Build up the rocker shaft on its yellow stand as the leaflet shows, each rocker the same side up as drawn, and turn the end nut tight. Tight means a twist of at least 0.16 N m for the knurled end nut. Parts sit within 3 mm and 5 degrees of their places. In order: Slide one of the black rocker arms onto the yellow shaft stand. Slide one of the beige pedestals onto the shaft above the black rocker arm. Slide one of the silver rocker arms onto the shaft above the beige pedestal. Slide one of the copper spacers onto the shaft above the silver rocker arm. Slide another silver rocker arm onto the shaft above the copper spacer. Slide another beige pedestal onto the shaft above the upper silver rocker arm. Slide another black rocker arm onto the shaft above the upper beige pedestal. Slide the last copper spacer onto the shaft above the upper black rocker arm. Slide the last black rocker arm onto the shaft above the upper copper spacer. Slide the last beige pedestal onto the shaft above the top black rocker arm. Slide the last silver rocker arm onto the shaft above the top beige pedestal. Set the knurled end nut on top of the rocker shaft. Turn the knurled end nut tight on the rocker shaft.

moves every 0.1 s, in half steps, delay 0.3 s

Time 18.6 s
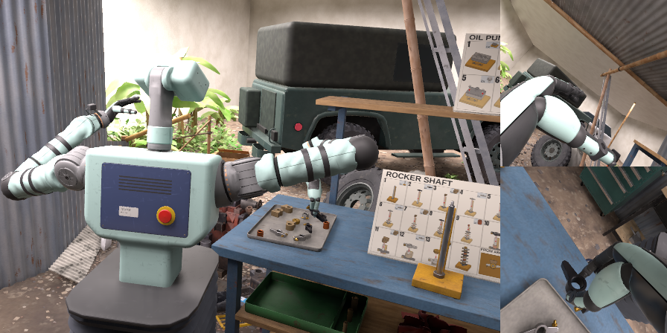C515 R563625573507595529481530406012t513522604i513555605m505538552e577562517 L398555635599485508513537408081t513510603i518411604m503411605e323613562

R588444476510486495500
R588446476505482491500
R589448474501480487500
R588450472495478481500
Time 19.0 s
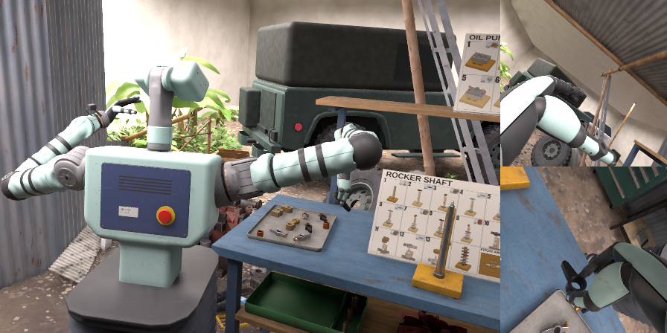C515 R583612567501591542483542411012t513522604i513555605m505538552e574558500 L398555635599485508513537408081t513510603i518411604m503411605e323613562

R586452467490478477500
R584456460484480475500
R583460453479484472500
R580464447475486469500e499496502
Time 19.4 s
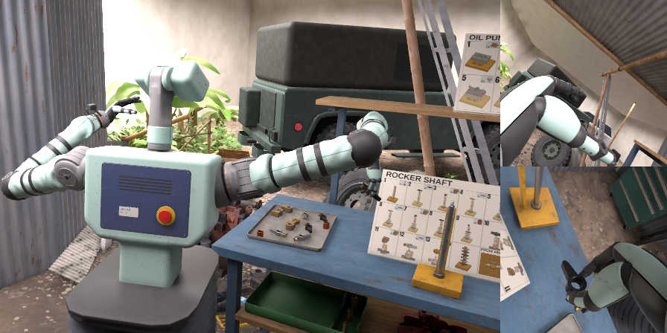C515 R605600560504591541505540409012t513522604i513555605m505538552e572555498 L398555635599485508513537408081t513510603i518411604m503411605e323613562

R577472444474488468500
R577476440475492469500
R578480436477496472500
R576486435479498477500
